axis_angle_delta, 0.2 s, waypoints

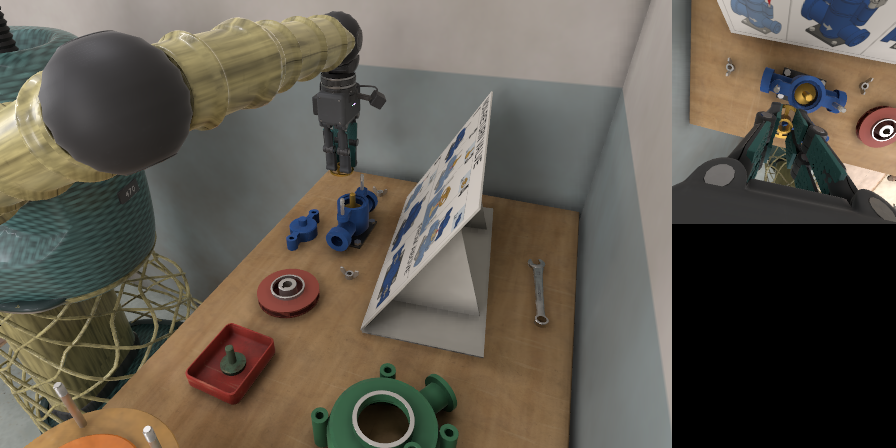R 612 129 151, 0 1 -100, -21 -98 -1, 17. Camera 798 -665 569, -20 79 -58, 97 22 -4

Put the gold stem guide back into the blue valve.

position: 2.5 -3.0 -0.9; rotation: -0.83 -0.53 -0.17 0.3; gripper: 0.0
